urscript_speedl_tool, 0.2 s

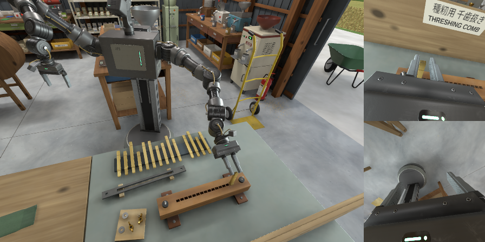R -697 499 841, 0 100 0, -100 0 9, 110. L 238 606 362, 30 30 -91, -95 3 -30, 26. Base. Camera 769, 2 67 74, 100 -3 0

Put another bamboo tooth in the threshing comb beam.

speedl(in_tool([0.000, 0.000, 0.000, 0.00, 0.00, 0.00]), a=5) # right
rq_move(0) # right
speedl(in_tool([-0.002, 0.000, -0.005, 0.00, 0.00, 0.00]), a=5) # left
rq_move(195) # left
set_base([0.000, 0.000, 0.00])
